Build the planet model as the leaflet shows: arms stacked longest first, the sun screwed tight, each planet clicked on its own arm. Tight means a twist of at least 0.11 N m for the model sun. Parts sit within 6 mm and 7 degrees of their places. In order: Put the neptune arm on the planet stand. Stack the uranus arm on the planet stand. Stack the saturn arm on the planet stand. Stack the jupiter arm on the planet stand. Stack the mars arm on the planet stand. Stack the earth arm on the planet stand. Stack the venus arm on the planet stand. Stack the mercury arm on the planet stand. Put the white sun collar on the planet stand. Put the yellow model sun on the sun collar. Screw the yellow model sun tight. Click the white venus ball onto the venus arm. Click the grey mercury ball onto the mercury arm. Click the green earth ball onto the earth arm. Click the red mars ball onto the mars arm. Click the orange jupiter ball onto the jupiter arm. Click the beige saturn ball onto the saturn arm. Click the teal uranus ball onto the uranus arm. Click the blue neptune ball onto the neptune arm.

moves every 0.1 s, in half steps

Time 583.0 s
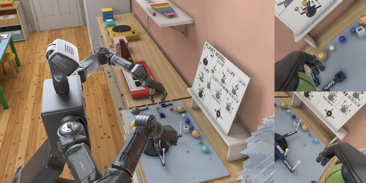C532 R514698454497600508584498555043t515518624i523576626m506575625r490540566l479539559e458670374 L515723574500600499401500485040t515481624i524425625m506426625r490460566l479461560e435672624

R507472420487486493500 L521532488500490498500
R505478438491490496500 L538560477500484500500
R504486464495494497500 L533570478500484500500e545528473
L517562489500490500500e529522480
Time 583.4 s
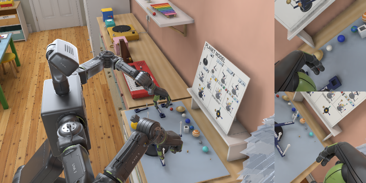C532 R516694441500600502579499561043t515518624i523576626m506575625r490540566l479539559e450670370 L521732571500600500403500477040t515481624i524426625m506426625r490460566l479461560e443677619

L502534498
L498508502
L498496502500498498500
hold
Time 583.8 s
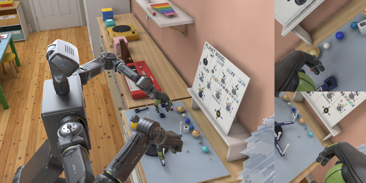C532 R516694440500600501579499561043t515518624i523576626m506575625r490540566l479539559e450670370 L522739571500600500403500474040t515481624i524426625m506426625r490460566l479461560e444678618

L498500500500500500500
hold
hold
R497498503 L497496503
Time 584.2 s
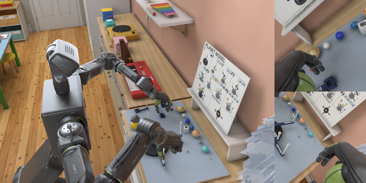C532 R516694440500600501579499561043t515518624i523576626m506575625r490540566l479539559e450670370 L522739571500600500403500474040t515481624i524426625m506426625r490460566l479461560e445678618

L497496505
L499496504
hold
hold
L498498502
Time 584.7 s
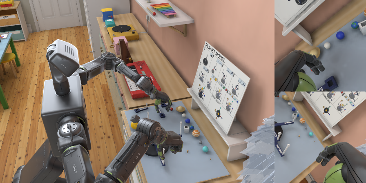C532 R516694441500600501579499561043t515518624i523576626m506575625r490540566l479539559e450670371 L522739571500600500403500474040t515481624i524426625m506426625r490460566l479461560e444678618

hold
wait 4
L496504499
L497510497498500500500
L495520495
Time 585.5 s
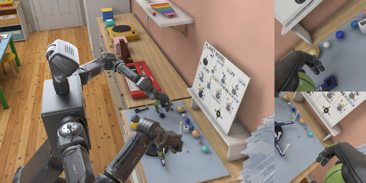C532 R516694441500600501579499561043t515518624i523576626m506575625r490540566l479539559e450670371 L522740571500600500404500474040t515481624i524426625m506426625r490460566l479461560e444679618

L497526497
L497528497
L498524500
L498514502500500500500
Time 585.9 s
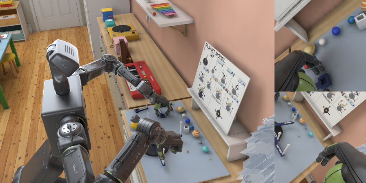C532 R516694441500600501579499561043t515518624i523576626m506575625r490540566l479539559e450670371 L522746570500600499404500474040t515481624i524426625m506426625r490460566l479461560e445682618

L498506502
hold
hold
hold
Lt500495500i500505500m500505500
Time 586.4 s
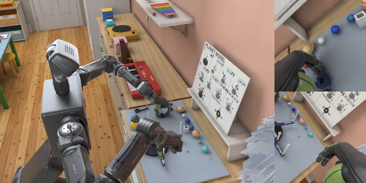C532 R516694441500600501579499561043t515518624i523576626m506575625r490540566l479539559e450670371 L522747570500600499403500474040t515481624i524426625m506426625r490460566l479461560e445683618

L498498502500498500500
Lt500495500i500505500m500505500
L498498500500500500500t500496500i500505500m500505500
L498498500500502500500t500496500i500505500m500505500
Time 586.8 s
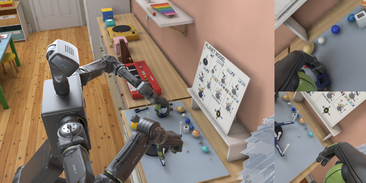C532 R516694441500600501579499561043t515518624i523576626m506575625r490540566l479539559e450670371 L522747570500600499404500473027t515475624i524432625m506432625r490460566l479461560e445683618

Lt500496500i500505500m500505500
Lt500501500i500503500m500505500
Lt500494499i500503499m500503499r500500499
Lt501484496i499506498m500506497r500500497l500500498
Lt502474491i498510496m500510495
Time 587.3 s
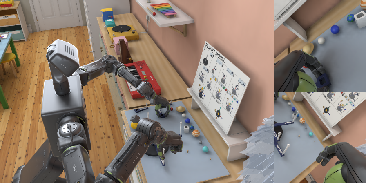C532 R516694441500600501579499561043t515518624i523576626m506575625r490540566l479539559e450670371 L522747570500600500403500474023t515474624i524435625m506435625r490460565l479461559e445683618

Lt503474491i498511496m500511495r500500497l501500497
L498496502t503474491i498513496m499512495r500500497l501499497
L498488502t502476492m499513495r500500497
L498480502r500500497l500500498
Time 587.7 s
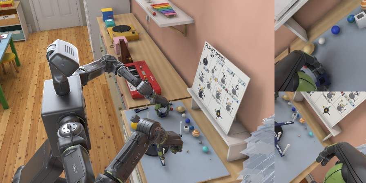C532 R516694441500600501579499561043t515518624i523576626m506575625r490540566l479539559e450670371 L522746570500600499403500474022t515472624i523435625m506435625r490460562l479460556e445682618

L498476500r500500497l500500498
L498476500
L498484502i499513496r500499497l500499498
hold
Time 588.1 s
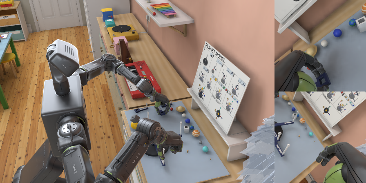C532 R516694441500600501579499561043t515518624i523576626m506575625r490540566l479539559e450670371 L522742570500600499404500474022t515472624i523435625m506435625r490460558l479460553e444681618

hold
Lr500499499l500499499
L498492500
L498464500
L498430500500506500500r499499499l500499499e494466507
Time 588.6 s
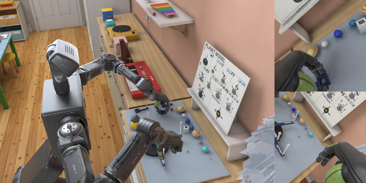C532 R516694441500600501579499561043t515518624i523576626m506575625r490540566l479539559e450670371 L522739570500600499403500474022t515472624i524435625m506435625r490459557l478459552e444679618

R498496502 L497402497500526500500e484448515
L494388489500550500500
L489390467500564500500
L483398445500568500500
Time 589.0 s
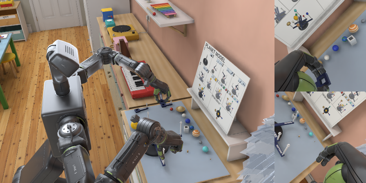C532 R516694441500600501579499561043t515518624i523576626m506575625r490540566l479539559e451671371 L521717567500600499400500505022t515472624i524435625m506435625r490458556l478458551e440669621

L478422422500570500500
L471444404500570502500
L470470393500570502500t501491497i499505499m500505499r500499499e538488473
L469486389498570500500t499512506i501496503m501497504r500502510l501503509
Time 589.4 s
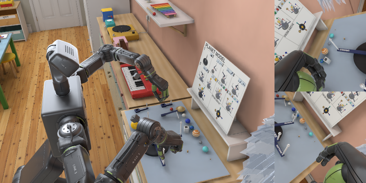C532 R516694441500600501579499561043t515518624i523576626m506575625r490540566l479539559e451670371 L516705547499600500416499554000t516453618i523444623m506446621r490458556l478458551e446665617

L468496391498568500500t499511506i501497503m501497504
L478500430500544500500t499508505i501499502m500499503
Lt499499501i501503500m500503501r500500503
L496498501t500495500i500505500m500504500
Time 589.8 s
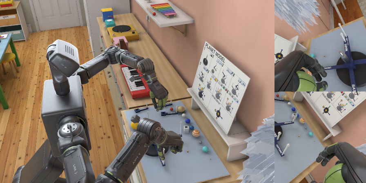C532 R516694440500600501579499561043t515518624i523576626m506575625r490540566l479539559e451670371 L512704531499600500438499578004t515463624i524443625m506445625r490460566l479461560e454666611

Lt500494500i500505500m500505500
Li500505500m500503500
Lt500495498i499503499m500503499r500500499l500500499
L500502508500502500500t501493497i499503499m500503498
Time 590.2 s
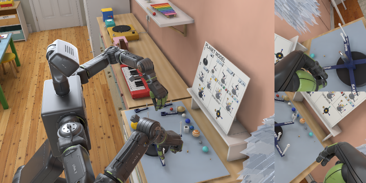C532 R516694441500600501579499561043t515518624i523576626m506575625r490540566l479539559e451670371 L512704531499600500438500578000t515459625i524448626m506449626r490460566l479461560e454666611

L506514530500510500500t500502499i500495500m500495499
L513528556500520500500t500516501i501484501m501483501
L520540578500528500500t500523501i501482501m501480501r500500501
L523548591500534500500i500483500m500482501l501500501
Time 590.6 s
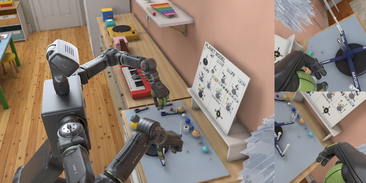C532 R516694441500600501579499561043t515518624i523576626m506575625r490540566l479539559e451670371 L515710542499600500449499586019t515470625i524435626m507435626r490460565l478461559e450671614

L526552598500538498500
L526554598498538498500
L525558593500538500500i500498500
L524560587500536498500e513524486
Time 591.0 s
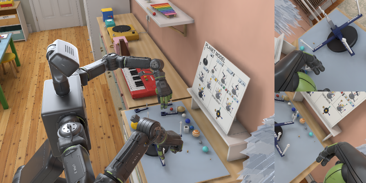C532 R516694441500600501579499561043t515518624i523576626m506575625r490540566l479539559e451670371 L520722563499600500474500597039t515480625i524426625m507426626r490460566l479461560e449680615

L519560572500534498500e521520480
L513560554500528498500e523520478
L508558530502520498500
L503548513502512498500
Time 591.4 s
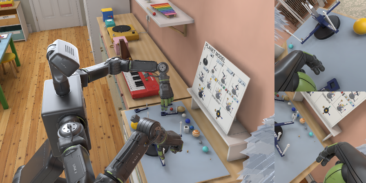C532 R516694441500600501579499561043t515518624i523576626m506575625r490540566l479539559e451670371 L524736574500600499494501600040t515481625i524426626m507425626r490460566l479461560e453685611

L499524504
hold
hold
hold
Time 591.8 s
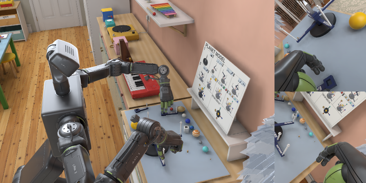C532 R516694441500600501579499561043t515518624i523576626m506575625r490540566l479539559e451670371 L524739575500600500496500600040t515481625i524426626m507425626r490460566l479461560e453686610

R498498502
hold
L498502502
L498508502
L498516502
L498524500
